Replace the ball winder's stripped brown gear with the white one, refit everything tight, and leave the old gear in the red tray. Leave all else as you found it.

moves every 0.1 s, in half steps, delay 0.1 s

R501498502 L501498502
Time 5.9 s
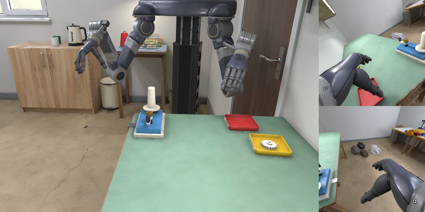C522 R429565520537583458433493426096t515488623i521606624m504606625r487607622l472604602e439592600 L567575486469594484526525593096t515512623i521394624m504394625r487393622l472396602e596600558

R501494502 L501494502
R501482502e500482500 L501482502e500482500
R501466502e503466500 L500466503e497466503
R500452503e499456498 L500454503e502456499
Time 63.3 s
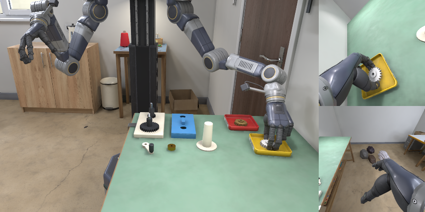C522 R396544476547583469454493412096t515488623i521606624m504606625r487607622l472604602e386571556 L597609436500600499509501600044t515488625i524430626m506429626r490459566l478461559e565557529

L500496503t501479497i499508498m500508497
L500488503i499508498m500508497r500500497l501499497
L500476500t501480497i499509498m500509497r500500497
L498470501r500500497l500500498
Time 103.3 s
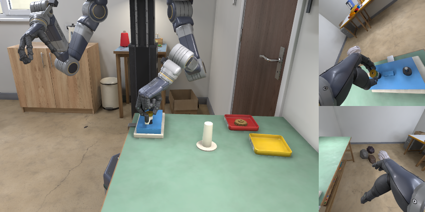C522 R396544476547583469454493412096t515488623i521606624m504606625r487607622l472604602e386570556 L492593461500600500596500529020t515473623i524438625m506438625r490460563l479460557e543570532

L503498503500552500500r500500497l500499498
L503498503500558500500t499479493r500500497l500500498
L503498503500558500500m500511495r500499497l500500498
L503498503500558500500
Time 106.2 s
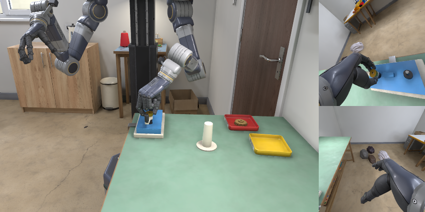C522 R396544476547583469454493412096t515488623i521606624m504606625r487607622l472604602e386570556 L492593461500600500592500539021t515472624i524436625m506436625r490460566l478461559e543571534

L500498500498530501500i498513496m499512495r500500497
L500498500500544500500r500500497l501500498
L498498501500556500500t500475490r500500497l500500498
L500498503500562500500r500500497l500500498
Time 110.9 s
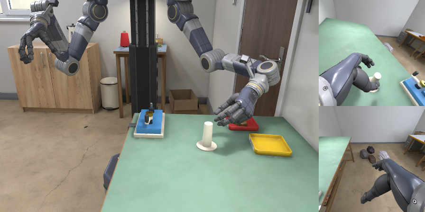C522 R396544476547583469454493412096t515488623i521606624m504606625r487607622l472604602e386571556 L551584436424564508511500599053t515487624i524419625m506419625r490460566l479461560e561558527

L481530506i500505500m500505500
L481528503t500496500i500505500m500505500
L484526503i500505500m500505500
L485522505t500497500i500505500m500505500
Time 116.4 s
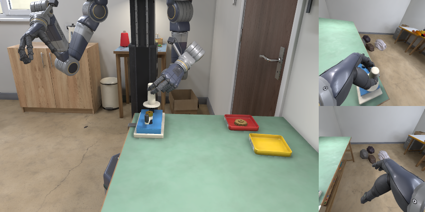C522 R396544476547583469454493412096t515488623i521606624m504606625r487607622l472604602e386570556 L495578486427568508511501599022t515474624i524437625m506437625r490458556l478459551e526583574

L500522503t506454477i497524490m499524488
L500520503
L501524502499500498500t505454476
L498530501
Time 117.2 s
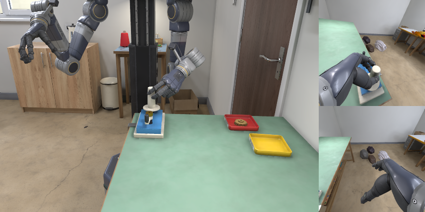C522 R396544477547583469454493412096t515488623i521606624m504606625r487607622l472604602e386570556 L495583486427568506511504599021t521473624i527437625m506437625r490458556l478459551e524583577

hold
L497528500
L496518501
L494506500
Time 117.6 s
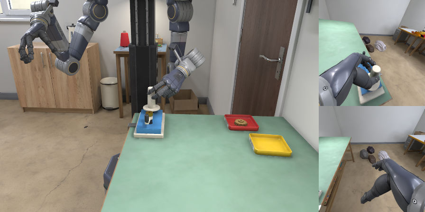C522 R396544477547583469454493412096t515488623i521606624m504606625r487607622l472604602e386571556 L495583486427568506511504599021t522473624i530437625m506437625r490458556l478459551e524583577

L494498500
L496490501
L496490501
hold
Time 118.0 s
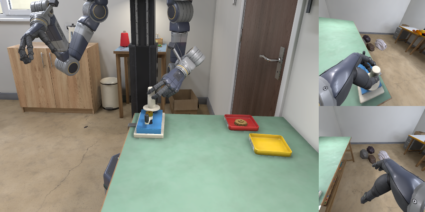C522 R396544476547583469454493412096t515488623i521606624m504606625r487607622l472604602e386571556 L495583486428569507511501599021t520473624i530438625m505437625r490458556l478459551e524583576

hold
hold
L498496501t502464485i492518493m500518491
L501500502500500500500t500487497i497505499m500506498
L504500502t500501500i501500500m500499500
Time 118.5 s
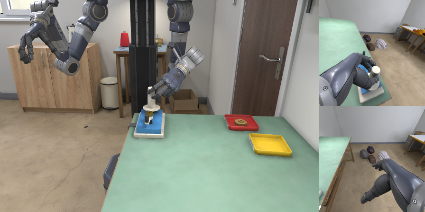C522 R396544476547583469454493412096t515488623i521606624m504606625r487607622l472604602e386570556 L495583486428569507511501599021t519473624i529438625m505437625r490458556l478459551e524583576

L506494500t500502500i502499500m500498500
L511480501t500503499i501498499m500497500
L518464500t500503499i501496499m500496500
L524456501t498509500i500488499m501489500r500500503l500501501
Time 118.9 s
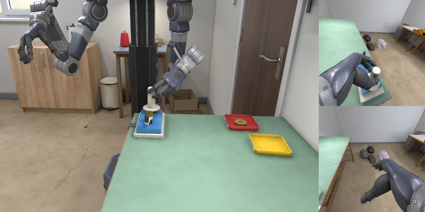C522 R396544476547583469454493412096t515488623i521606624m504606625r487607622l472604602e386570556 L496581485428569507511501599026t519477624i530435625m504435625r490458556l478459551e525583575

L524452501t497512501i498483500m501485500r500501504l501502505
L527442498t497509501i496488501m501488500r500500505l500501504
L531430497i496495501r500500504l500501503e547494447
L536422499t499500500i496499500m501498500r500500503l500500502
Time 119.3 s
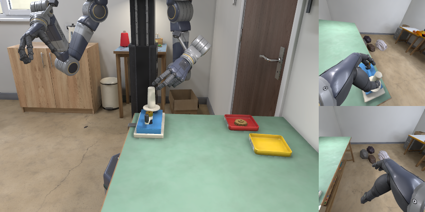C522 R396544476547583469454493412096t515488623i521606624m504606625r487607622l472604602e386570556 L501570485428569507511501599052t517487624i528419625m505421626r490458560l478460555e530583567

L538418499
L536418499t499499500r500500502l501500502
L533424498t499500500i499500500
L526440499l500500502
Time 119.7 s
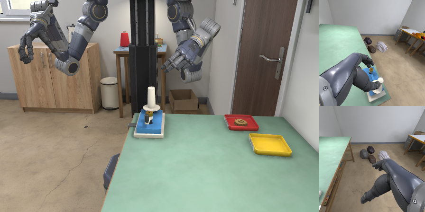C522 R396544476547583469454493412096t515488623i521606624m504606625r487607622l472604602e386570556 L509552484428569507510501599054t516488624i524418625m506419626r490458563l478461557e542579553

L517460501r500501501l500500502
L507480502
hold
L500500503r500501501
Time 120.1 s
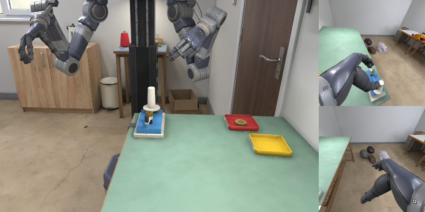C522 R396544476547583469454493412096t515488623i521606624m504606625r487607622l472604602e386570556 L513543484428569507510501599054t515488624i524419625m506419626r490459565l478461559e549575546

hold
L501500502
hold
hold
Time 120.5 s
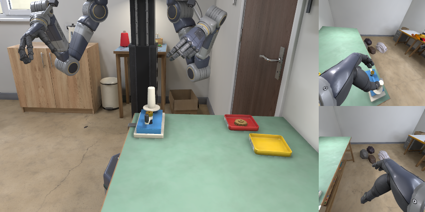C522 R396544476547583469454493412096t515488623i521606624m504606625r487607622l472604602e386570556 L513543484428569507511501599054t515488624i524419625m506419626r490460566l478461560e548575546

hold
hold
hold
hold
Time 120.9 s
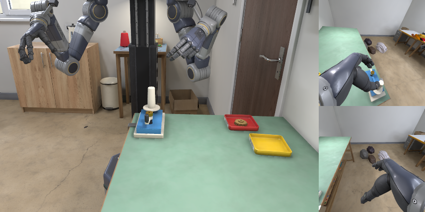C522 R396544476547583469454493412096t515488623i521606624m504606625r487607622l472604602e386570556 L513543484428569507511501599054t515488624i524419625m506419626r490460566l478461560e549575546

done
